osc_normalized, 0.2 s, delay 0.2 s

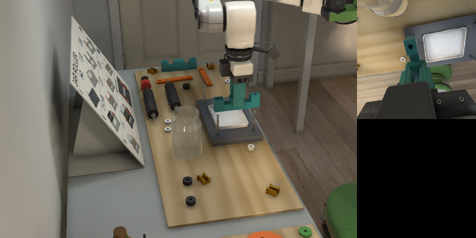R 655 165 132, 0 0 -100, 9 -100 0, 17. Base. Camera 884 1283 796, -6 -84 -54, -100 8 -3

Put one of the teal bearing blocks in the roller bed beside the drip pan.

[-0.004, -0.008, -0.056, -0.013, -0.014, -0.013, 0.80, 0.000, 0.000, 0.000]
